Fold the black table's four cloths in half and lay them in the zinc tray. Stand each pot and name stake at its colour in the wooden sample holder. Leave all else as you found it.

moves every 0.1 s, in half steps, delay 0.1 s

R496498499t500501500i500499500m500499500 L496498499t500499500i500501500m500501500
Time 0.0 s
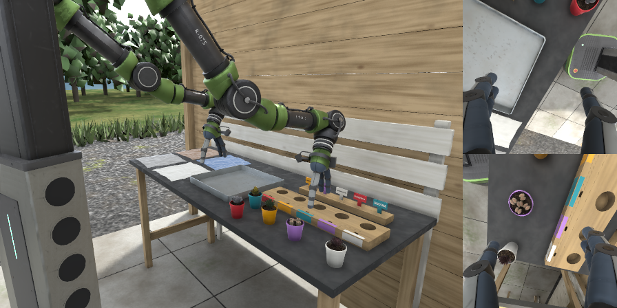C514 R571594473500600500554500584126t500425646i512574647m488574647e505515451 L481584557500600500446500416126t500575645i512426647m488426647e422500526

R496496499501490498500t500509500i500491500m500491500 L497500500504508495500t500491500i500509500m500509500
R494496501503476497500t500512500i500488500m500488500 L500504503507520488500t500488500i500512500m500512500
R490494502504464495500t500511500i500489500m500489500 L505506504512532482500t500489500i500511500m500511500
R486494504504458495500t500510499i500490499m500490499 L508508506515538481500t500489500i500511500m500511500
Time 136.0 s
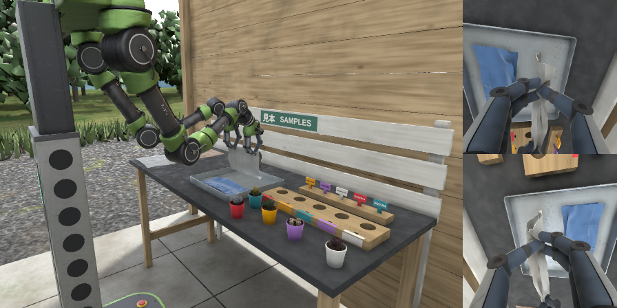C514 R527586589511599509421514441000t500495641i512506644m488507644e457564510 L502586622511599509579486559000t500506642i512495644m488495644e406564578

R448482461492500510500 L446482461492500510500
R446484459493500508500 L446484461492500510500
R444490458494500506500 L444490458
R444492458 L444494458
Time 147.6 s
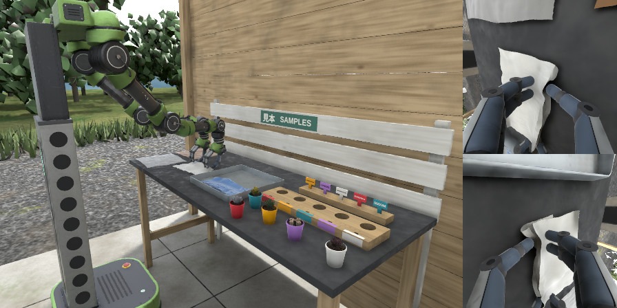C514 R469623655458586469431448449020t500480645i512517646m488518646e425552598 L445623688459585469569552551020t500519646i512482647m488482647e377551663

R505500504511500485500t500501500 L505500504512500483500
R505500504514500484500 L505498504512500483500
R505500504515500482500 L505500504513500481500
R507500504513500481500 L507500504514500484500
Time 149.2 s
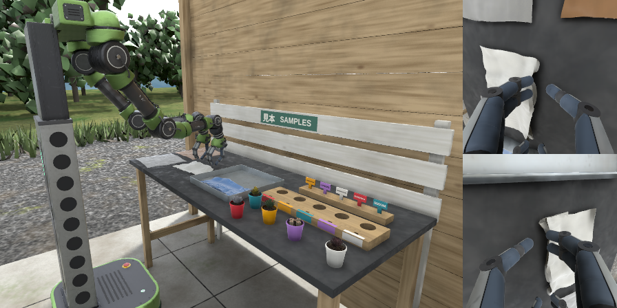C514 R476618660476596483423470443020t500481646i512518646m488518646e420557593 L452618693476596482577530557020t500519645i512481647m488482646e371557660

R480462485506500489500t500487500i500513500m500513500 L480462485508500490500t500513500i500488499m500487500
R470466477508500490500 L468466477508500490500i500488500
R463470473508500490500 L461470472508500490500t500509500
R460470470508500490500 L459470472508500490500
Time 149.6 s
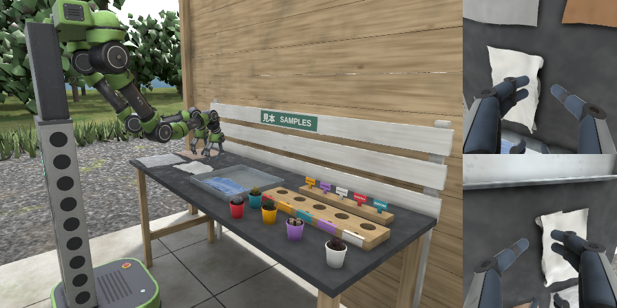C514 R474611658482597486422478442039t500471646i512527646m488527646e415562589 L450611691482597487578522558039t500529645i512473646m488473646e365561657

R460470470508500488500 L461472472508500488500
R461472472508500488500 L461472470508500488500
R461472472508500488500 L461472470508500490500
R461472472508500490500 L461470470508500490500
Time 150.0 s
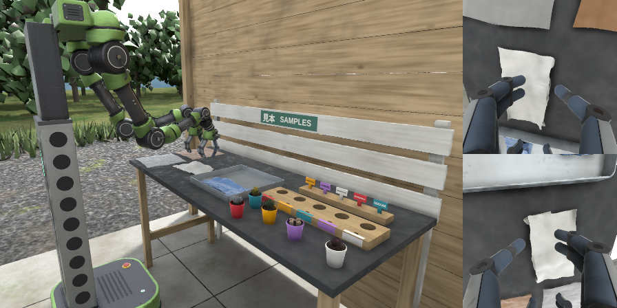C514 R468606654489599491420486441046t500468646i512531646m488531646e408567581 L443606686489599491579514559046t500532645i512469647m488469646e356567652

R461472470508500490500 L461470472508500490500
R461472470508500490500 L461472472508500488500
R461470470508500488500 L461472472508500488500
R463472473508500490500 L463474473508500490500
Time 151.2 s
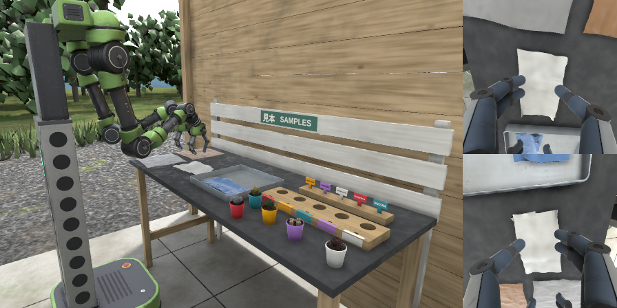C514 R457598646500600500420500441046t500468646i512531646m488531646e397573569 L433598678500600500580500560046t500532645i512469647m488469646e341573645

R491530495t500504500i500497500m500497500 L487528494t500497500i500504500m500503500
R490534492t500508498i500494499m500494499 L485532493t500493499i500506499m500506500
R488540492t500517495i500486497m500487497 L484538492t500483495i500513497m500513497
R487542489t500498501i500500501m500500501 L482540492t500497500i500503500m500502500
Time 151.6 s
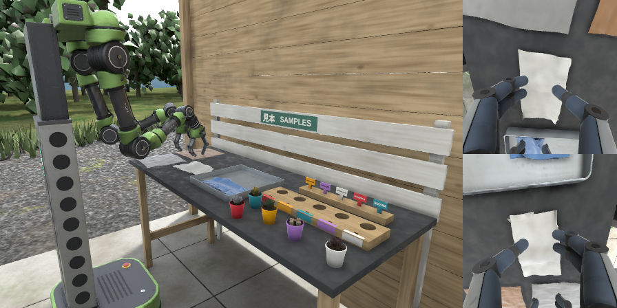C514 R456602645500600500420500441036t500474645i512527646m488527646e395574567 L431602678500600500580500560037t500527645i512474646m488473646e338574644

R486544491t500493502 L480542489t500506502i500496501m500497501
R487544489i500507502m500506502 L480544489i500492502
R489546490 L480546491500502500500
R489546490 L480546491
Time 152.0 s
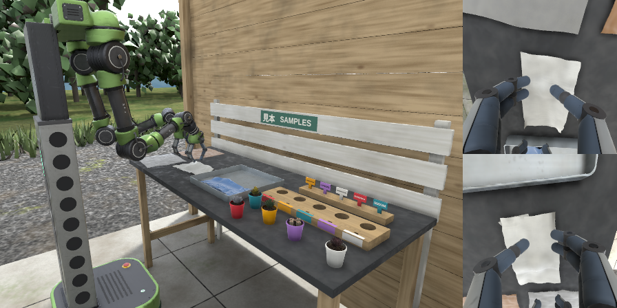C514 R453609644500600500420500441036t500473645i512526647m488526647e393575563 L428609676500600500580500560034t500526645i512475646m488475646e333575643

R488546492 L482544492
R490544492 L484544492
R493540496 L489542494
R495540496 L495540496
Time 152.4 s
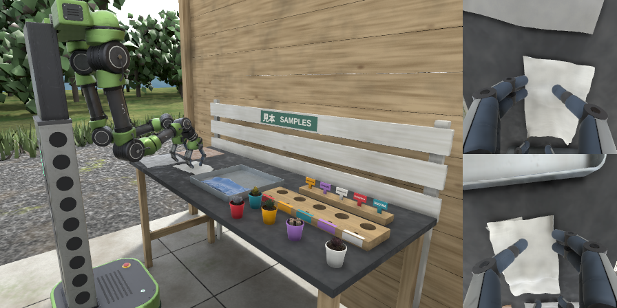C514 R452617642500600500420500441038t500472645i512527647m488527647e391575560 L425617675500600500581500559037t500528645i512473646m488473646e328575641

R496536499 L499536497
R498532499 L498532499
R498520499 L498520499500500500500
hold
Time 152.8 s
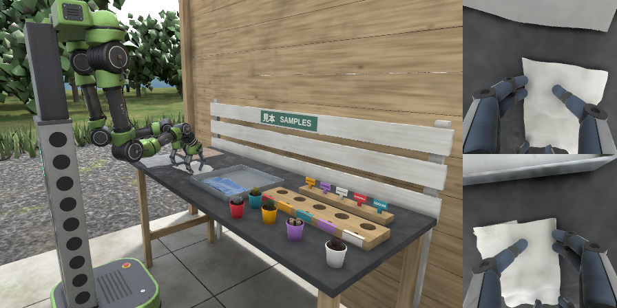C514 R451624642500600500420500441038t500472645i512527647m488527647e390575559 L425624675500600500581500559038t500528645i512473646m488473646e327576641

L498502499
hold
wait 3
R502498501 L501498498
hold
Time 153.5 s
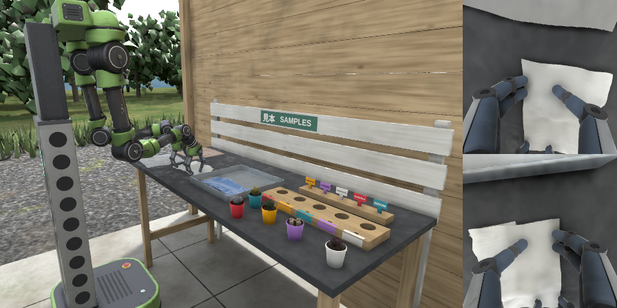C514 R451625642500600500420500441038t500472645i512527647m488527647e390575559 L424625675500600500581500559038t500528645i512473646m488473646e327576641

hold
hold
R499500497
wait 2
R498502499 L498502499
R498506499 L498506499
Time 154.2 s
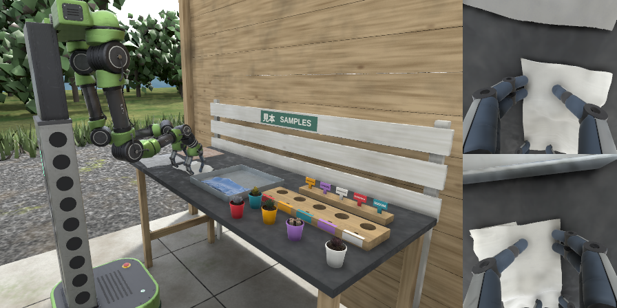C514 R452625642500600500420500441038t500472645i512527647m488527647e390575559 L425625675500600500581500559038t500528645i512473646m488473646e327576641

R498508499 L498510499
R498510499 L498512499
R498510499 L498512499
R498510499 L498510499
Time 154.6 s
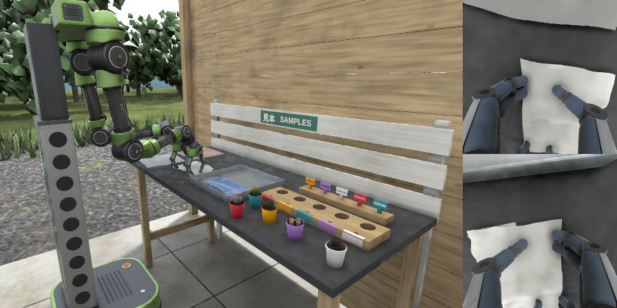C514 R452627642500600500420500441038t500472645i512527647m488527647e390575559 L425627675500600500581500559038t500528645i512473646m488473646e327576641

hold
R498508499 L500508500
R500506500 L500506500
Rm500501500
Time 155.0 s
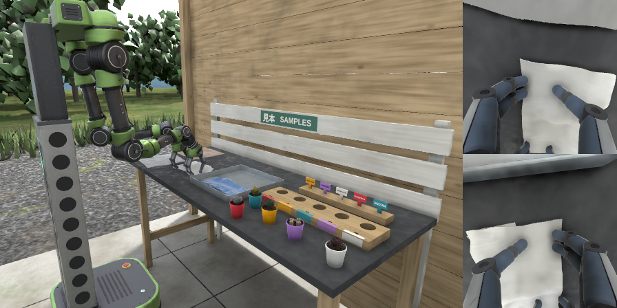C514 R452627642501600500420501440038t500472645i512527646m488526646e390575560 L425627675500600500581500559038t500528645i512473646m488473646e327575641

R498504499
L498504499i500500501
Lm500500501
Rm500501501
Rt500503500i500497500m500498500 Lt500497500i500503500m500502500
Rt500512497i500491498m500491498 Lt500489497i500509498m500508498
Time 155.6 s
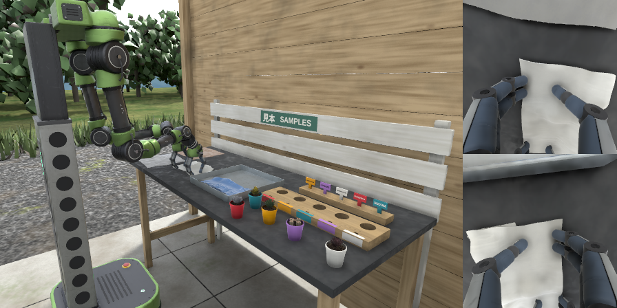C514 R452627642500600500420500441038t500472645i512527646m488527646e390575560 L425627675500600500581500559038t500528645i512473647m488473647e328576641

R499504497t500520493i500485496m500485496 L498504499t500482494i500514496m500514496
Rt500519494i500484496m500484496 Lt500484494i500514496m500514496
Rt500513496i500486497m500488497 Lt500487496i500514497m500513497
R498500499t500487505i500507503m500508503 L499500497t500496500i500506499m500506499
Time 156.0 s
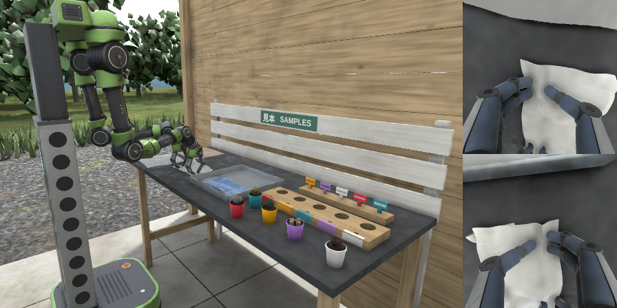C514 R452627642500600500420500441009t500489640i512516644m488515643e390575560 L425627675500600500581500559012t500513641i512483644m488484644e328576641

L498498499t500501502i500501501m500501501
Rt500485505 Lt500501502i500501501m500500501
R497500497t500493502i500509502m500509502 L498498499m500501501
R499502497t500495501i500508502m500507502
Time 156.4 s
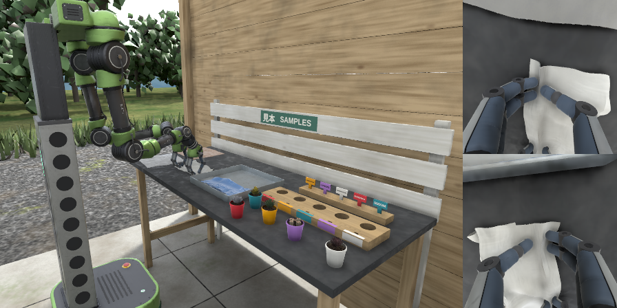C514 R452627642500600500420501441022t500479644i512518645m488519645e390575559 L425627675500600500581500559004t500510641i512488644m488489644e327576641

Rt500496501i500508502m500506502 Lt500498500i500502500m500502500
Rm500506502
Rt500498501i500506502 Lt500501502i500500501m500499501
Ri500506502 L498502499t500503502i500499501m500498501
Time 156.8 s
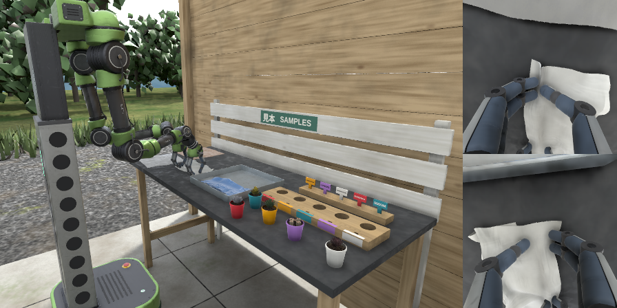C514 R452627642500600500420501441030t500475646i512522646m488522646e390575560 L425627675500600500581500559002t500509643i512489644m488490644e327576641

R497506497t500502500i500501501m500501501 L498504499t500501501i500501501m500500501
Rt500507498i500496499m500495499 Lt500490495i500508497m500508497
Rt500515495i500489497m500489497 Lt500480489i500516493m500516493
Rt500518493i500486496m500486496 L500506500t500478486i500519491m500518491
Rt500511496i500490497m500489497 Lt500479488m500517492
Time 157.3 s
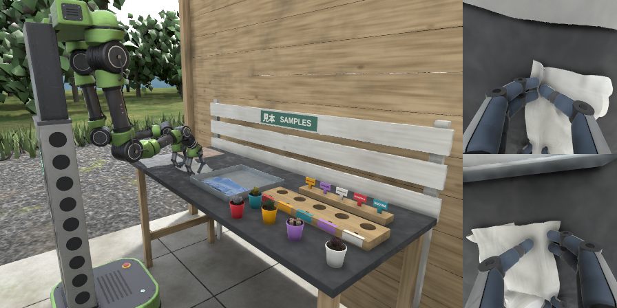C514 R451627642500600500420500441015t500485643i512517645m488518645e390575559 L424627675500600500581500559000t500507642i512491644m488492644e327576641

Rt500490504i500507503m500506503
Rt500485506i500512504m500512504 L500500500
R498500499i500514504m500513504
Ri500512503m500512503
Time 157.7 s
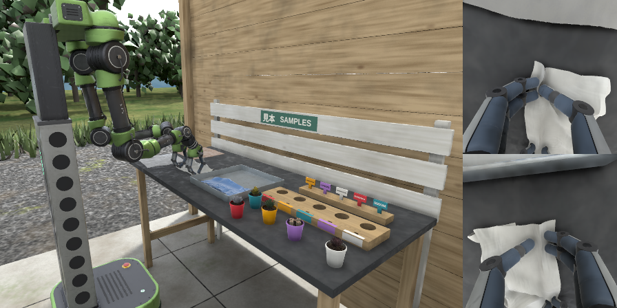C514 R452627642501600500420501441017t500482644i512516645m488516645e390575560 L425627675500600500581500559000t500507642i512491644m488492644e327576641

Rt500495501i500510502m500511502 L498500499m500517492
Ri500509502m500510502
hold
hold
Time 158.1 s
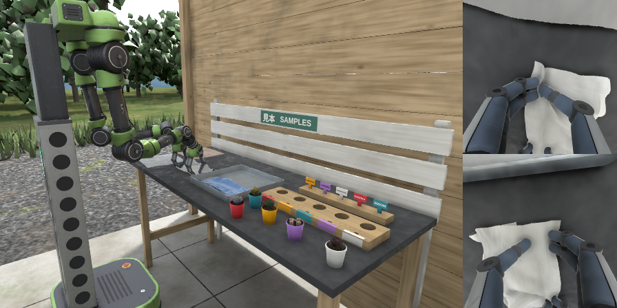C514 R452627643501600500420501441027t500477645i512522646m488521646e390575560 L425627675500600500581500559000t500507642i512491644m488492644e327576641

L498502499
L498504499
Ri500506502
Rm500506502
Rt500500501
Rt500501500i500505502m500505502 L500506500
hold
R496508494m500504502 L498504499
Rt500501500
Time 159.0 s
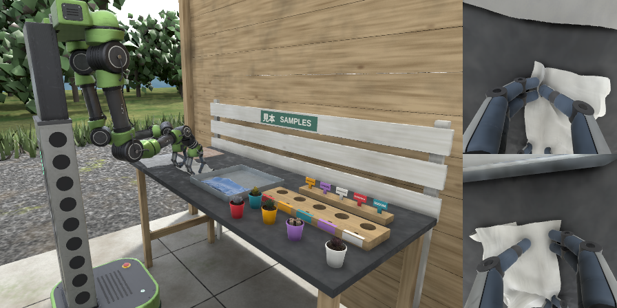C514 R452627642501600500420501441028t500477646i512522647m488522647e390575560 L425627675500600500581500559000t500507642i512491644m488492644e327576641

Ri500505502
R497506497
hold
Ri500504501m500504501
L498506499
hold
Rm500503501
L498504499t500479487
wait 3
Ri500503501m500502501 L498506499
Ri500503500m500502500
hold
L498504499
hold
hold
Ri500502501m500501501 L498506499
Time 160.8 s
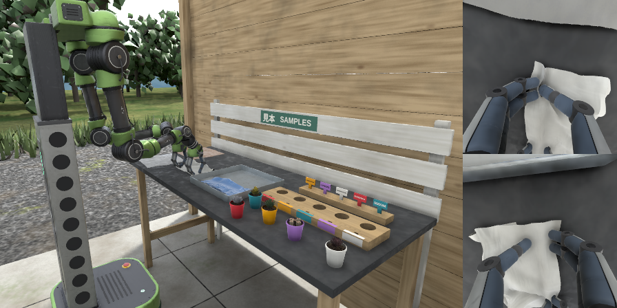C514 R452627642501600500420501441027t500478646i512522646m488522647e390575560 L425627675500600500581500559000t500507642i512491644m488492644e327576641

hold
R497506497t500500499
L498504499
Ri500502501m500501501
R497506497
L498506499
Rt500500501
hold
hold
L500504500
hold
hold
L498506499
hold
hold
L498504499
Rt500500499
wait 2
L498506499
R497504497
hold
R499506497t500500501m500501500
L498504499
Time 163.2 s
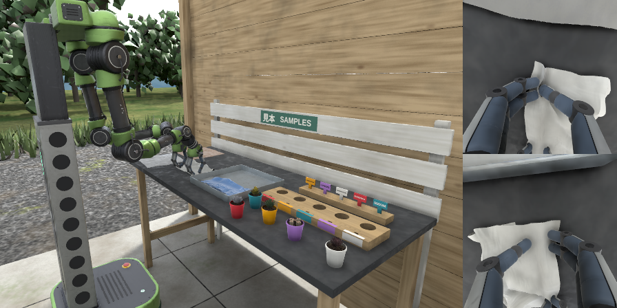C514 R452627642500600500420500441026t500478645i512521647m488521646e390575560 L425627675500600500581500559000t500507642i512491644m488492644e327576641

hold
Ri500503501
hold
R497506497 L498506499
Rm500501501
hold
hold
Rt500499500
L498504499
hold
hold
L498506499
hold
hold
Ri500504501
L500504500
hold
hold
L498506499
hold
hold
L498504499
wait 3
R499504497 L498506499
Rm500502501
R499506497
hold
L498504499
Ri500504502
R497506497
L498506499
hold
Ri500504501
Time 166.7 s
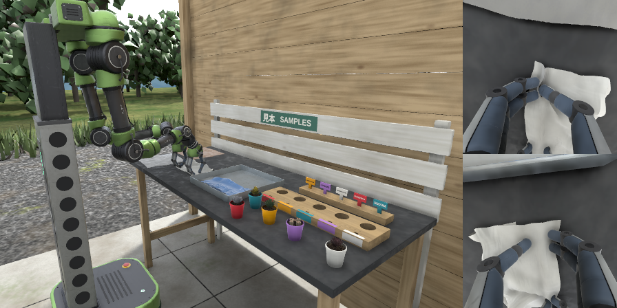C514 R452627642500600500420500441026t500478646i512521647m488521647e390575560 L425627675500600500581500559000t500507642i512491644m488492644e327576641

hold
L500504500
hold
hold
L498506499
hold
Rm500501500 L498504499
hold
hold
L498506499
Rt500501500
hold
hold
Rm500501501 L498504499
hold
Ri500505501
L498506499
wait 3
L500504500
hold
hold
Ri500504501 L498506499
hold
L498504499
hold
Rt500500499
L498506499
hold
hold
Rt500500501
L498504499
hold
hold
L498506499
hold
Rt500499500
hold
L500504500
hold
hold
L498506499
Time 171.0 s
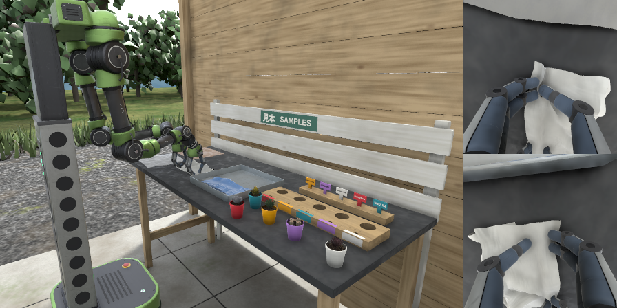C514 R452627642500600500420500441026t500478645i512521646m488521647e390575560 L425627675500600500581500559000t500507642i512491644m488492644e327576641

hold
hold
L498504499
Ri500503502
hold
Rm500502501 L498506499
hold
hold
Rm500502500
Ri500504501
L498504499
hold
hold
L498506499
hold
hold
hold
Rt500501500 L498504499
hold
hold
Rm500501501 L498506499
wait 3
L500504500
Rt500499500i500503501
hold
L498506499
hold
L498504499
hold
hold
L498506499
Rm500502501
hold
hold
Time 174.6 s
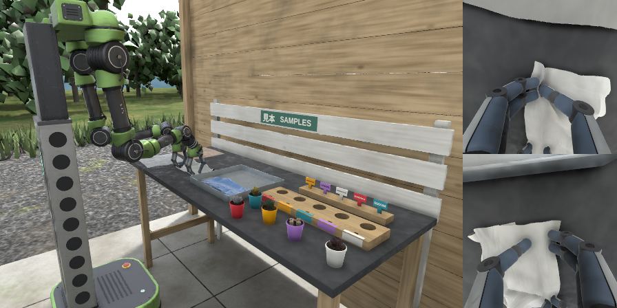C514 R452627642500600500420500441026t500478645i512521647m488521647e390575560 L425627675500600500581500559000t500507642i512491644m488492644e327576641

L498504499
hold
hold
L498506499
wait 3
L500504500
hold
hold
Ri500504500 L498506499
hold
hold
L498504499
Ri500502501
Ri500501501
hold
L498506499
Ri500500501
hold
R499504497
R499506497m500503501 L500504500
Ri500500501
L498506499
hold
Ri500499500
R499504497 L498504499
hold
R499506497
Ri500498500 L498506499
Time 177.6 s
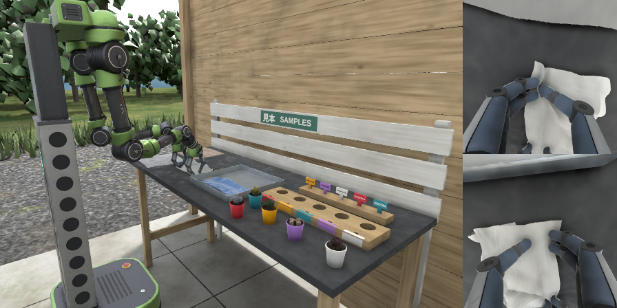C514 R452627642500600500420500441027t500478645i512522647m488521647e390575560 L425627675500600500581500559000t500507642i512491644m488492644e327576641

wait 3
Ri500497500 L498504499
hold
R499504497
L498506499
Rm500504501
R499506497
Ri500496499
Rm500503500 L498504499
hold
hold
L498506499
hold
R499504497m500502501
hold
Rt500501500
R499506497m500501501 L498504499
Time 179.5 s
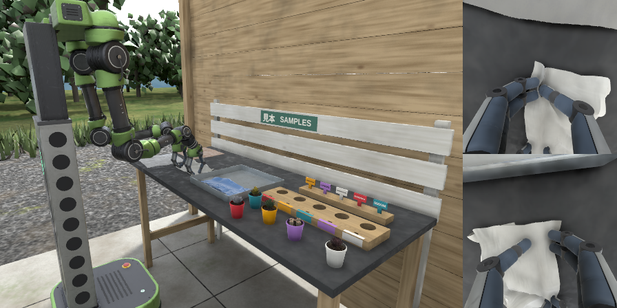C514 R451627642500600500420500441026t500478645i512521647m488521647e390575560 L425627675500600500581500559000t500507642i512491644m488492644e327576641

Ri500496500
hold
L498506499
hold
hold
R501504498m500501501
hold
hold
R499506497i500497499 L498504499
hold
hold
L498506499
R499504497i500501500
Ri500502500
hold
R499506497 L498504499
hold
Rm500500501
hold
L498506499
hold
Rm500499500
hold
hold
Rt500499500 L498504499
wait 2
Ri500501501 L498506499
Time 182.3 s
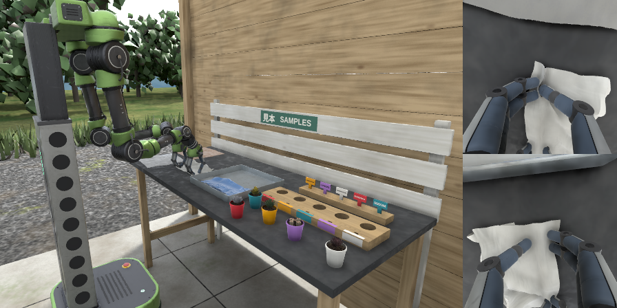C514 R451627642500600500420500441026t500478645i512520646m488521647e390575559 L425627675500600500581500559000t500507642i512491644m488492644e327576641

hold
Ri500502501
hold
hold
L498504499
hold
Ri500503500
Ri500503501 L498506499
hold
Ri500503501
hold
hold
L498504499
Ri500504501
Rt500499501
Rm500498500 L498506499
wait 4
Rt500499500 L498504499
hold
hold
L498506499
R499504497
hold
Rm500497500
R498506499t500499500
L498504499
hold
hold
L500506500
R501504498
hold
hold
R499506497 L498504499
hold
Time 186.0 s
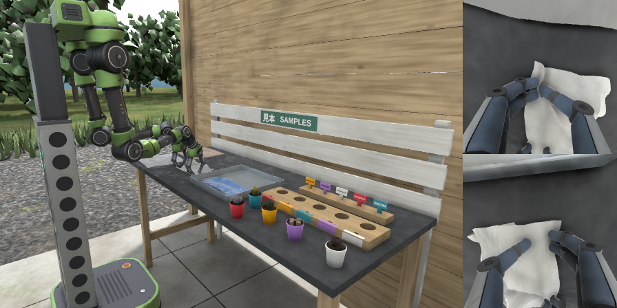C514 R451627642500600500420500440027t500478646i512521647m488521647e390575560 L425627675500600500581500559000t500507642i512491644m488492644e328576641

hold
L498506499
Ri500502501
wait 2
Rt500501500
Rm500497499
L498504499
hold
R499504497
R499504497m500499500 L498506499
Rm500501500
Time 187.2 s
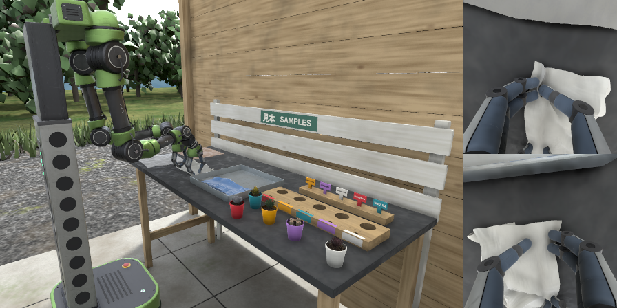C514 R452627642500600500420500441025t500478645i512522647m488519646e390575560 L425627675500600500581500559000t500507642i512491644m488492644e327576641

R499506497m500502501
Ri500501501 L498504499
hold
Rt500499500m500502500 L500506500
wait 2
Rm500502501
Ri500501501m500502501 L498504499
hold
R499504497
Ri500500501m500502501 L498506499
hold
R499506497
L498504499
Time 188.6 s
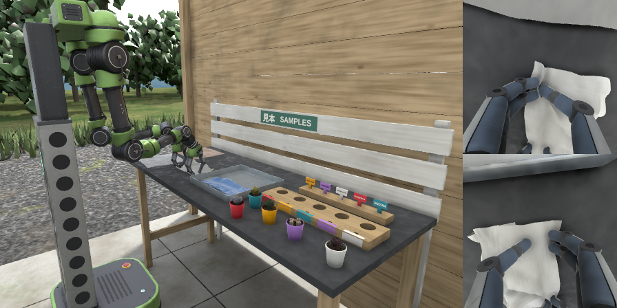C514 R452627642500600500420500441026t500478645i512521647m488520647e390575560 L425627675500600500581500559000t500507642i512491644m488492644e327576641

hold
Rm500503500
hold
hold
Ri500499500
hold
R499504497m500500501
hold
hold
R499506497
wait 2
Rm500499500
R499504497
Ri500498500
hold
R499506497
hold
Ri500499499m500499500
hold
Rt500501500
R499504497i500499500
hold
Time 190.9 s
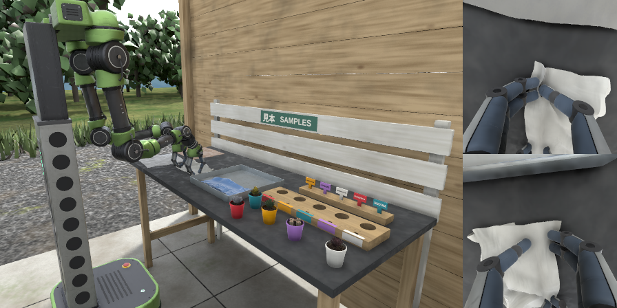C514 R451627642500600500420500441026t500478646i512520646m488521647e390575560 L425627675500600500581500559000t500507642i512491644m488492644e327576641

Ri500500501m500498500
hold
R498506499i500501500
hold
hold
hold
R499504497
Ri500501501
hold
hold
R499506497m500497500
hold
Ri500502501
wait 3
R500504500
Ri500503501
hold
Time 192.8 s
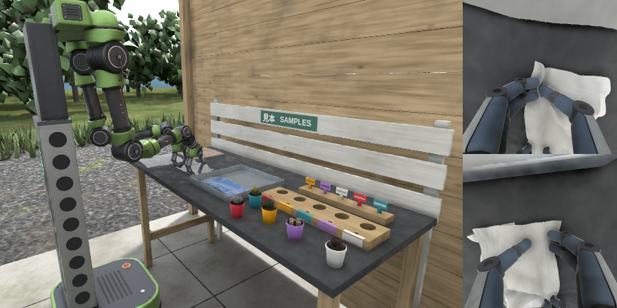C514 R451627642500600500420500441026t500478645i512520647m488521647e390575560 L425627675500600500581500559000t500507642i512491644m488492644e327576641

R499506497
hold
Rm500496499
R499504497i500503500
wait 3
R498506499
hold
Rt500499500i500502501
hold
hold
R499504497i500502501
hold
hold
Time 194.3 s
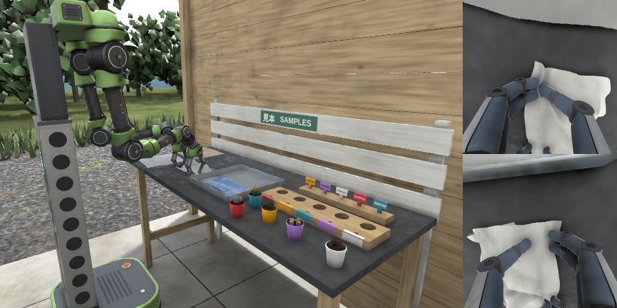C514 R452627642500600500420500440026t500478645i512521646m488521646e390575560 L425627675500600500581500559000t500507642i512491644m488492644e327576641

hold
R498506499
Ri500502501m500497500
hold
hold
R499504497
hold
hold
hold
R500506500
hold
hold
R499504497
Rm500497500
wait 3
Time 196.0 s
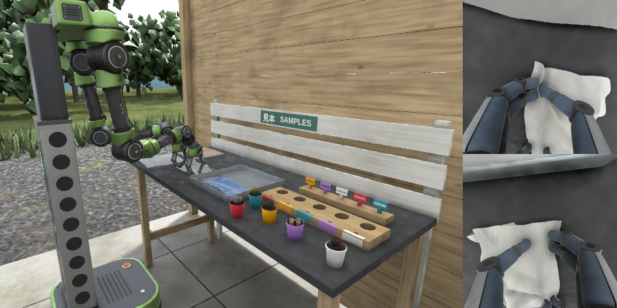C514 R451627642500600500420500440026t500478645i512521647m488521647e390575560 L425627675500600500581500559000t500507642i512491644m488492644e327576641

R498506499
hold
Rm500498499
R498504499
hold
hold
R499504497
Rt500501500
Rm500501500
R498506499
hold
Ri500501501
Rm500501501
R499504497
hold
R499506497m500502501
hold
Rt500499500i500500501
hold
hold
R499504497m500503501
hold
hold
R499506497
Ri500499500
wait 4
Rm500503500
hold
hold
R499504497m500503501
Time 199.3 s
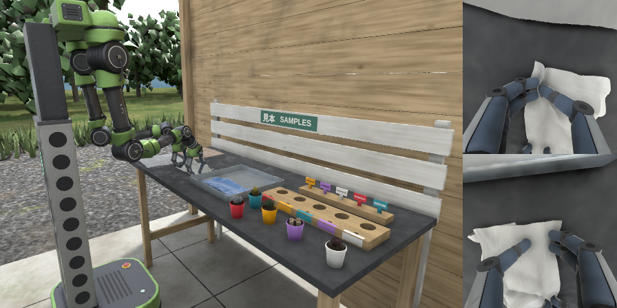C514 R452627642500600500420500441027t500478645i512521647m488521646e390575560 L425627675500600500581500559000t500507642i512491644m488492644e327576641

Ri500498500
Rm500502501
R499506497
hold
hold
Rm500501500
hold
hold
R499504497m500501501
Rt500501500i500498499
hold
R498506499
Rm500500501
Ri500500501
Ri500501501
hold
R499504497
hold
hold
R499506497i500502500
Rm500499500
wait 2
R498504499
hold
R498506499
Rt500499500
Ri500501501
R499504497
hold
Ri500502501m500498500
hold
R498506499
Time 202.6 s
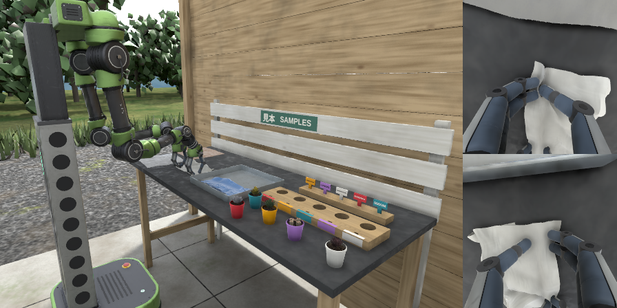C514 R452627642500600500420500441026t500478645i512520647m488521647e390575560 L425627675500600500581500559000t500507642i512491644m488492644e327576641

hold
hold
hold
R499504497
hold
hold
hold
R498506499i500503501
hold
Rm500497500
R499504497
hold
hold
R498506499
hold
hold
R499504497
hold
hold
Ri500504501
R498506499
hold
hold
hold
R499504497
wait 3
R498506499
Rm500497499
hold
hold
R499504497
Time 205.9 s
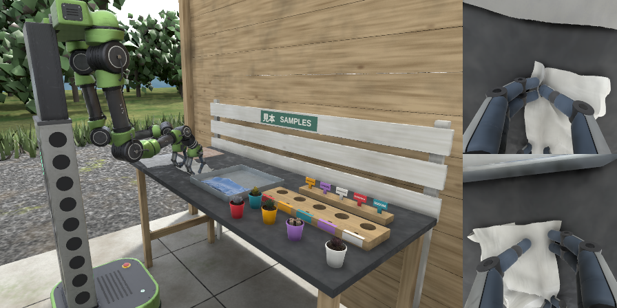C514 R452627642500600500420500440026t500478645i512521647m488520646e390575560 L425627675500600500581500559000t500507642i512491644m488492644e327576641

hold
Rm500497500
Rt500501500
R498506499m500499500
hold
Rm500501500
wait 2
R497504497
Rt500499501
R497506497i500502501m500501501
hold
Rm500502501
Rt500499500
hold
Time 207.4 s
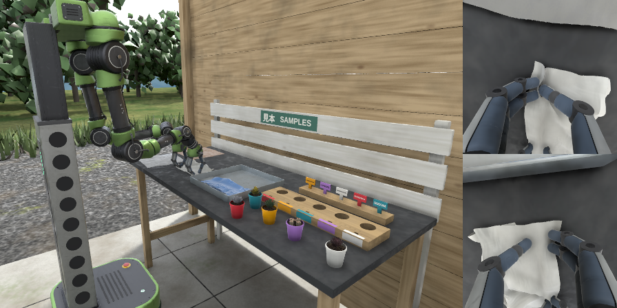C514 R452627642500600500420501441025t500478646i512521647m488519646e390575559 L425627675500600500581500559000t500507642i512491644m488492644e327576641

Rm500503501
hold
Rm500504501
R499504497
hold
R499506497i500502501m500505501
hold
hold
hold
Ri500501501
Rt500499500
hold
Rm500505501
hold
R497504497
R497506497
hold
Ri500501500m500503501
hold
hold
Ri500500501
Rt500501500m500502501
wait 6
R499504497m500502501
hold
hold
R498506499
hold
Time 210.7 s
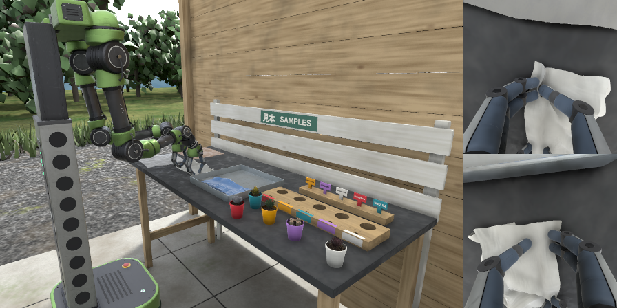C514 R452627642500600500420500441026t500479645i512521647m488521647e390575560 L425627675500600500581500559000t500507642i512491644m488492644e327576641

Rm500501501
Ri500500499
hold
hold
R497504497
hold
Rm500501500
R498506499
Ri500500501
Rt500499500
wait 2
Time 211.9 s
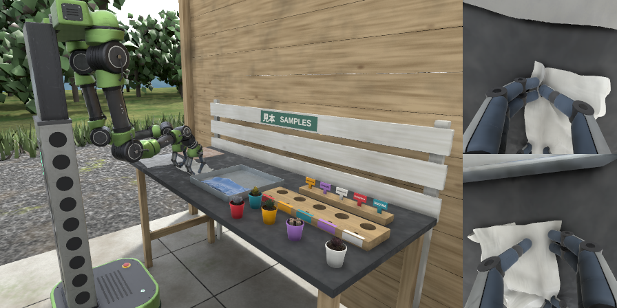C514 R452627642500600500420500441026t500478645i512521646m488521646e390575560 L425627675500600500581500559000t500507642i512491644m488492644e327576641

hold
Rm500500501
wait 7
R499504497
hold
hold
hold
R498506499
hold
hold
hold
hold
R499504497
hold
hold
R498506499
hold
hold
hold
R499504497
hold
hold
R498506499
hold
hold
R498498499
R499498497500500500500
R499496497
R499494497t500496500i500504500m500504500
R500494500t500495500i500505500m500506500
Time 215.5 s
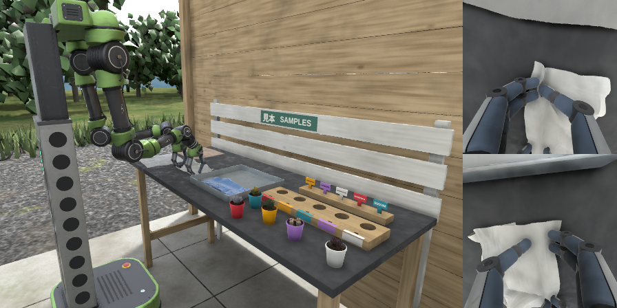C514 R452626642500600500420500440026t500478645i512521647m488521647e390575560 L425627675500600500581500559000t500507642i512491644m488492644e327576641

Rm500505500
R501498503
R501500503
hold
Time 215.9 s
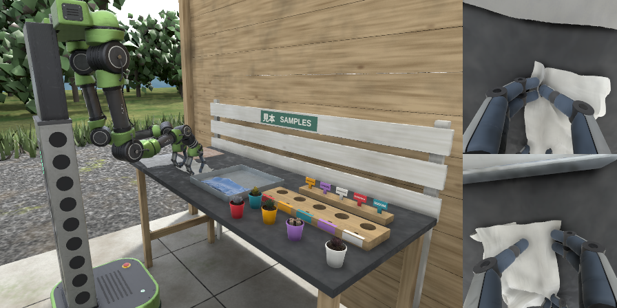C514 R452626642500600500420500440036t500473645i512526647m488526647e390575560 L425627675500600500581500559000t500507642i512491644m488492644e327576641

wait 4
R498500499
R498502499
hold
hold
